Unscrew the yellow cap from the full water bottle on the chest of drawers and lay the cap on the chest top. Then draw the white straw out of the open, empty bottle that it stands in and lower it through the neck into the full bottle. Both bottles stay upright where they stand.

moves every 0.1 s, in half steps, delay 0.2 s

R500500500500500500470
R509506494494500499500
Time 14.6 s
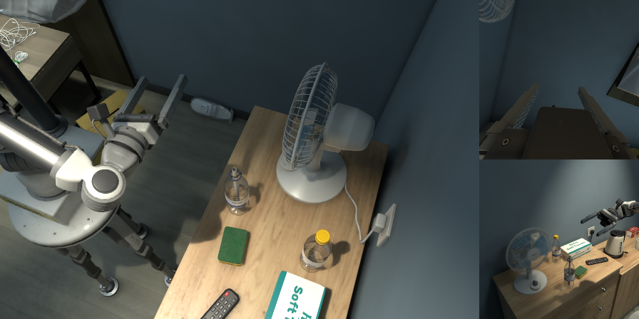C561 R456642375528507596408529524080e366610351

R523514486483502497500
R546530472467504492500
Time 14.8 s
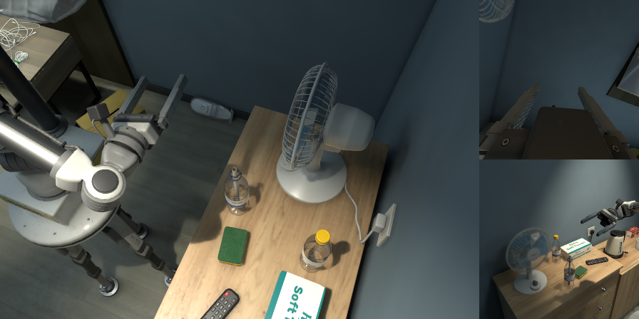C561 R456642375528508596408530524065e366610351

R569546456451506489500
R589560442436506486500
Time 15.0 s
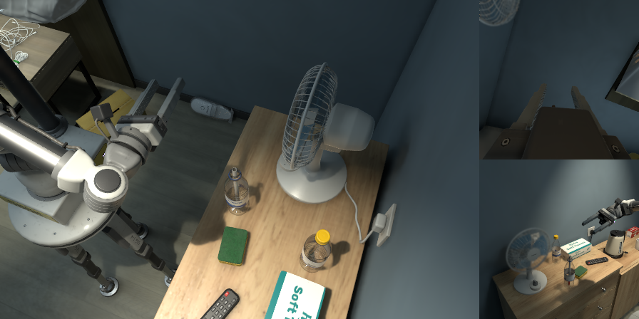C561 R460644373529516594409534522050e367611348

R602566433425506485500
R607568429421504484500
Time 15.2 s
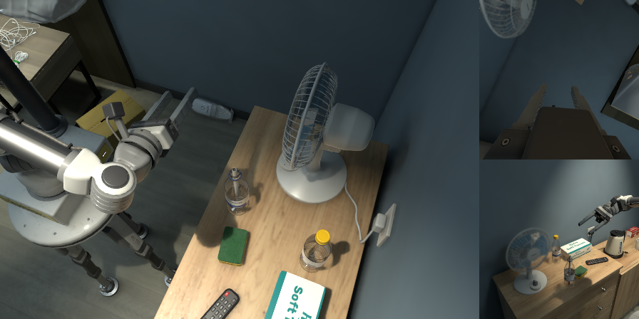C561 R468650368531533589411542516050e371613343

R607566425420502486500
R606566422420500486500
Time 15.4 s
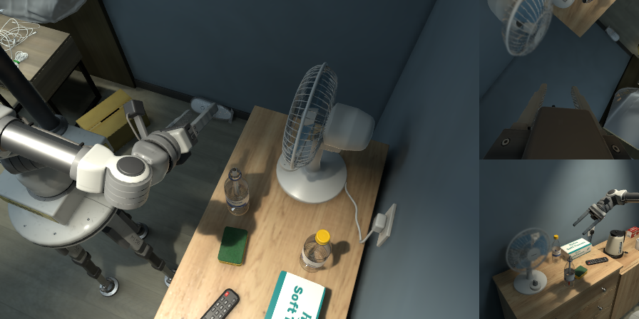C561 R479657361535554577413550504050e376615339

R606564422418498488500
R605562421417498489500
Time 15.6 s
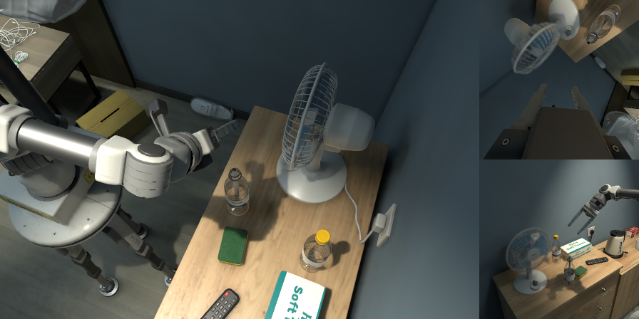C561 R489663353537570560416553490050e383618338

R607560420416496491500
R605556421418496492500
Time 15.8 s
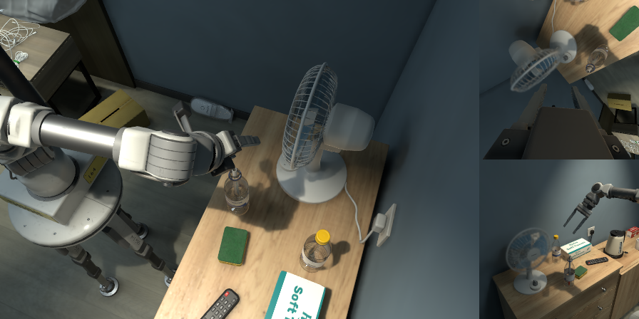C561 R499669346540583540418552475050e391620339

R606556419418494496500
R603554420418494499500
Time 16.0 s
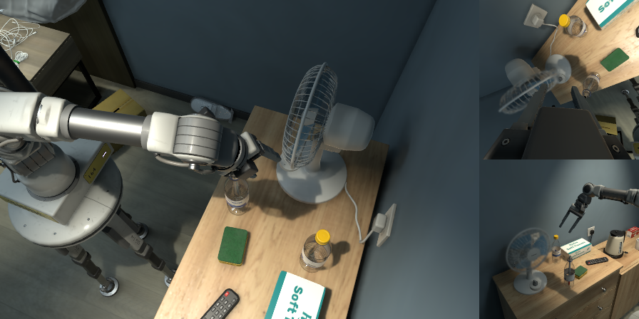C561 R510675338542589518420545460050e399623341

R600556421419494502500
R588558429425496501500
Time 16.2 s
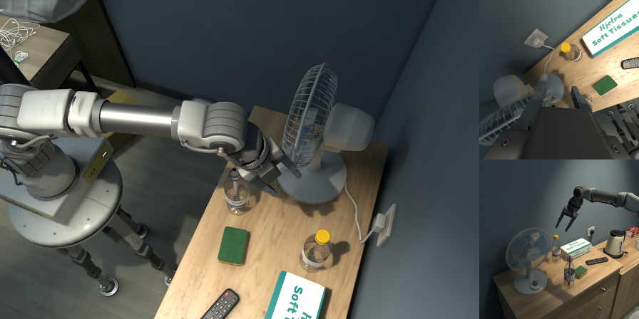C561 R520680331542591494421533447050e409628345

R571566442435496502500e569552537
R548562459450498502500e551542529
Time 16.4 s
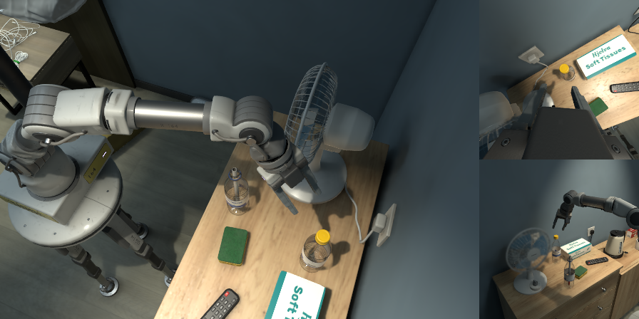C561 R529686323542587472422518439050e418634349

R530552474466498502500
R516532486481500500500
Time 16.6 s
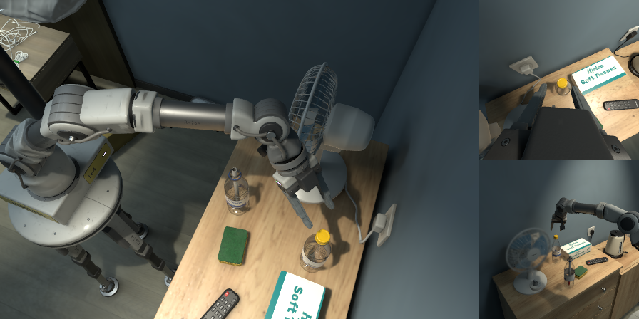C561 R535692319541581458423506436050e423638352

R504516493491500499500
R502506497
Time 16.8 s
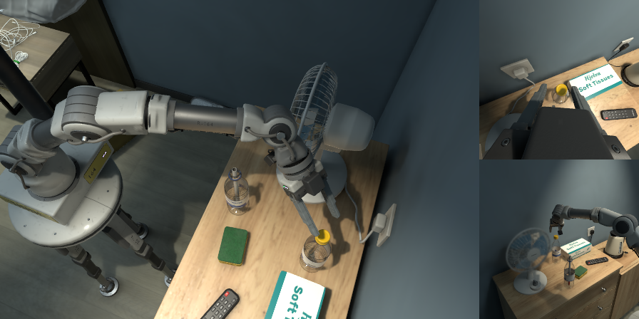C561 R537696318541577452423501436050e425640353

hold
hold
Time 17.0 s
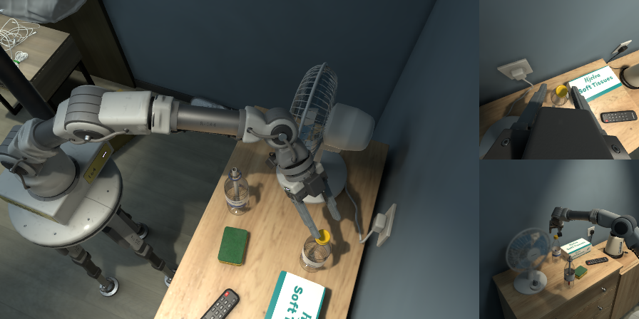C561 R537697317542576451423500436050e425640354

hold
R499510494499500502472
R499518490
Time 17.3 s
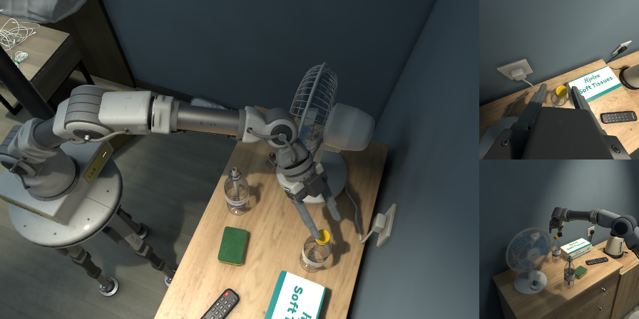C561 R537697317542576451423500436050e425640354

R498526487
R498526487
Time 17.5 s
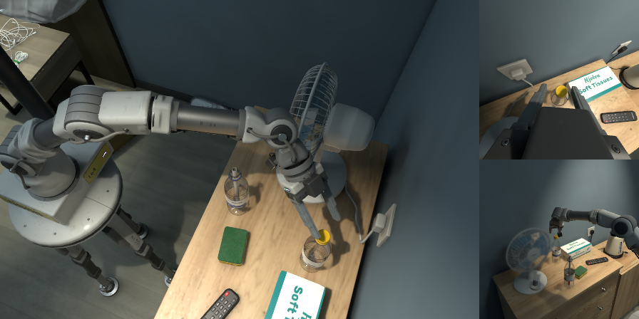C561 R537698317541576450423500436043e426641354

R498522492
R499520494
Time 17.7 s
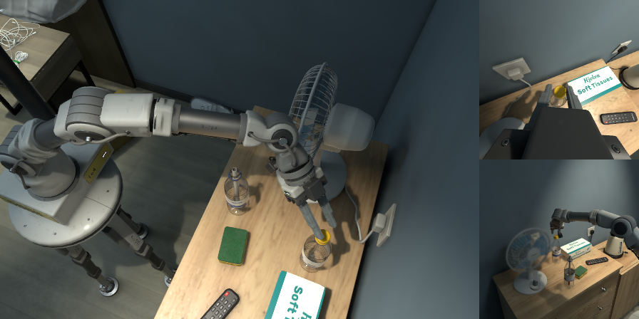C561 R537700316541576450423500436022e426641353

R498528499503500502500
R498544499506500506500
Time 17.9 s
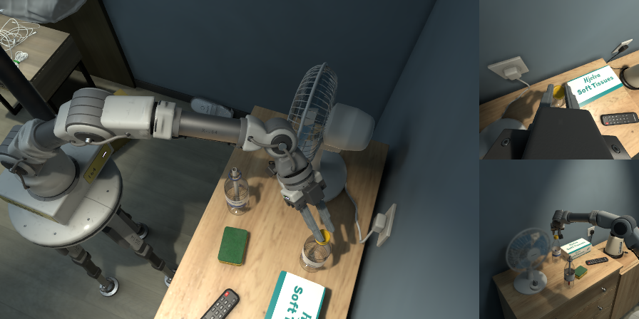C561 R537702315541577450423500436022e426642353

R498556499506502509500
R498570499505500510500
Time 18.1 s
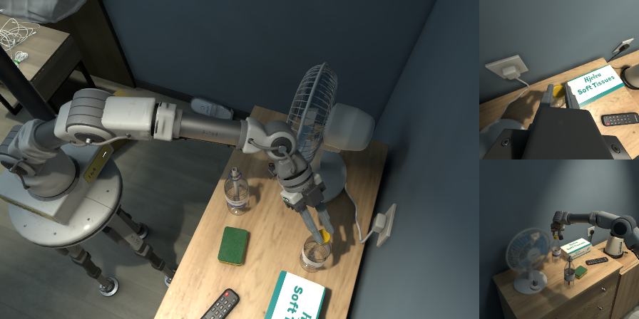C561 R537703315541577451423500436022e426642352

R498574499505498510500
R498574499507492511500
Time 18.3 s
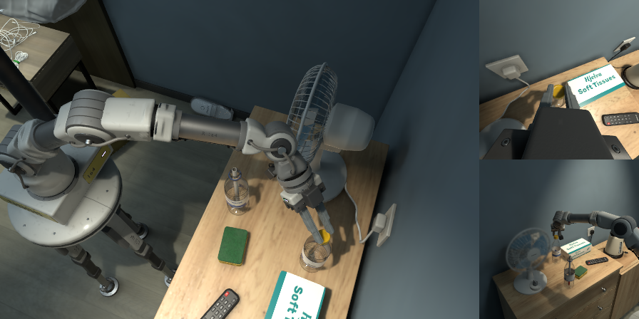C561 R537703315541577451423501436022e427642352

R498574499506480513500
R498574499507468511500
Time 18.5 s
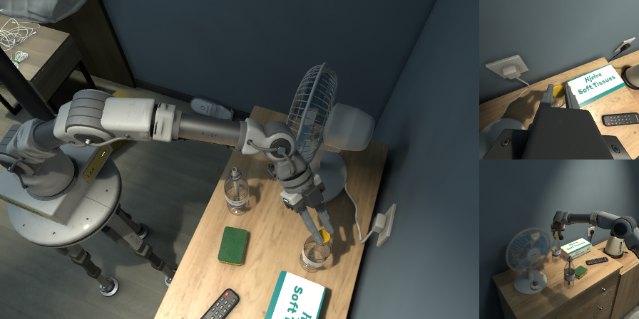C561 R537703315542577451424501435022e426642352

R500574500507454511500
R500574500508444514500
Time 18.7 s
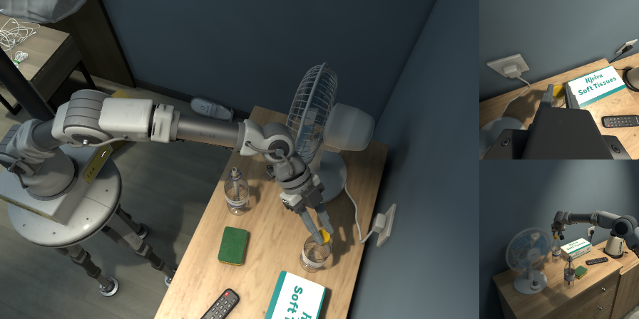C561 R537703315545577454429500430022e424640350

R499574502508440514500
R499568502506446513500
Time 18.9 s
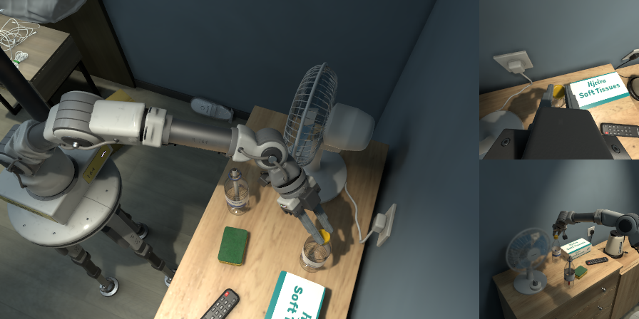C561 R537703315552576462441500419022e420638345

R499550502504464509500
R499530502501484506500
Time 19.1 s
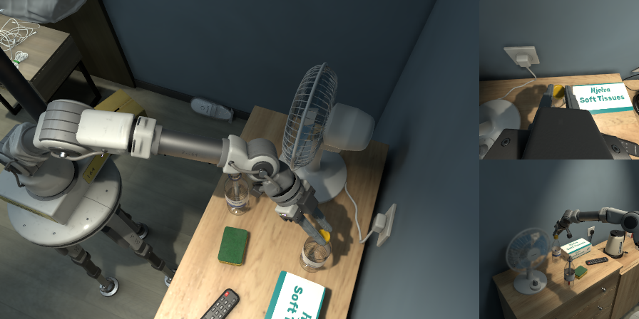C561 R537703315558577473457500409022e417638339

R499512502501494503500
R500496500501498503500
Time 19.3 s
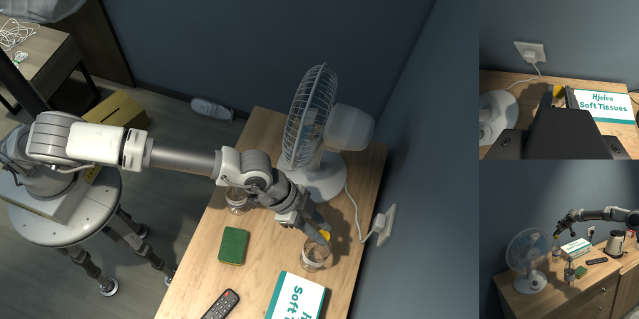C561 R537703315561576479467500406022e415637337

R500494500
R502494501500500500500
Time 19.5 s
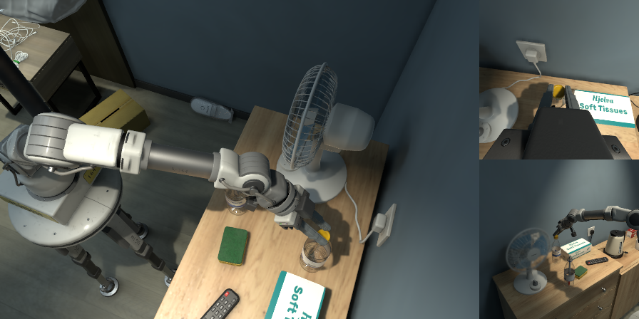C561 R537703315561576479468500405022e415637337

hold
hold
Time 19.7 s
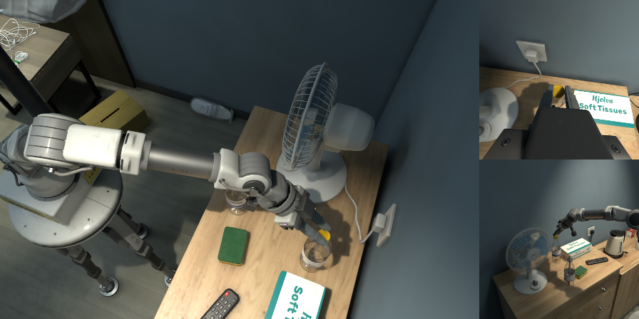C561 R537702315561577479468500405022e415637337

hold
R500500500500500500528
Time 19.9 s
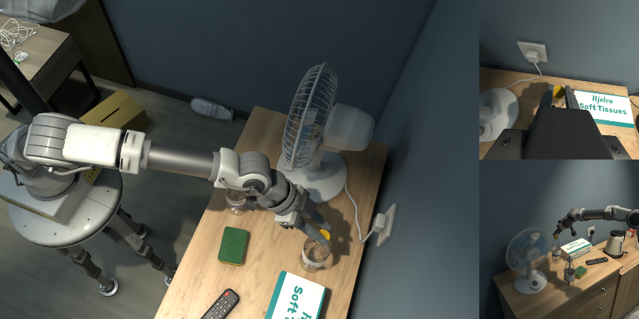C561 R537702315561576479468500405022e415637337

hold
hold
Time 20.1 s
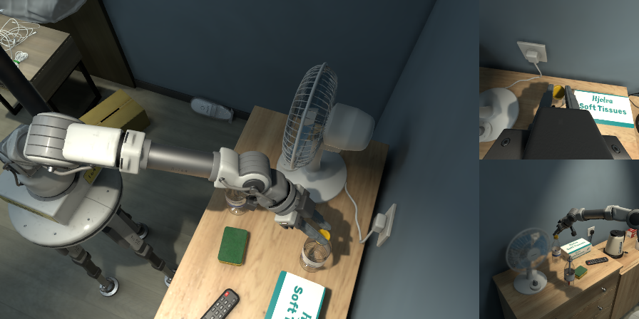C561 R537702315561576479468500405023e415637337

hold
R500502500500504500500
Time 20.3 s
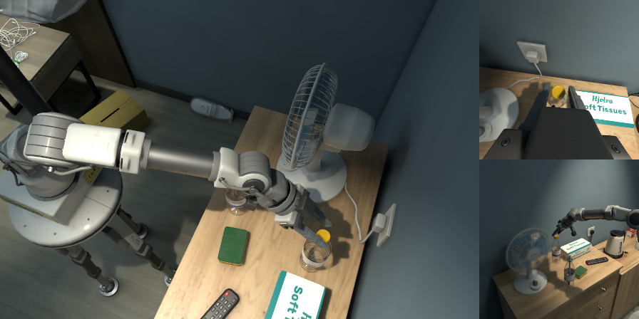C561 R537702315561576479468500405050e415637337

R500510500502530501500e519500530
R498516499502558501500e540506565
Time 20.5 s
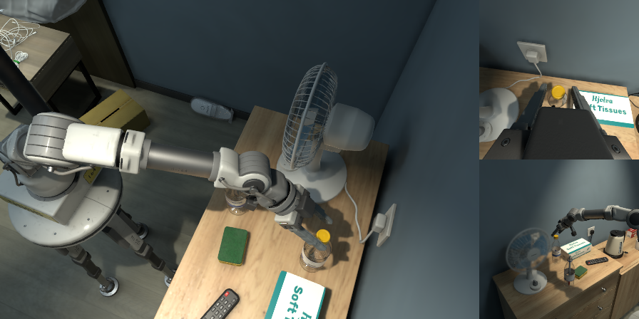C561 R537702315561576479468500405050e415637337

R498516499500576500500e557518584
R499510497498576499500e561536577
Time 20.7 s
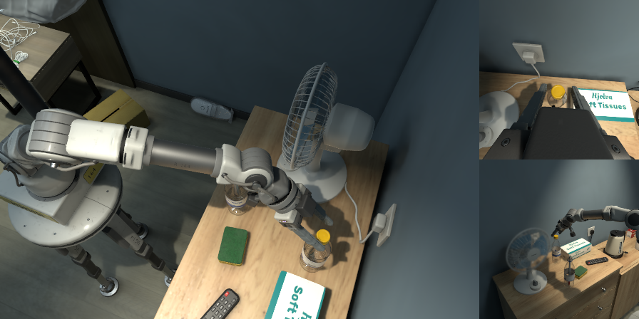C561 R537704315556577469451501413050e418637342

R499504497498552499500
hold
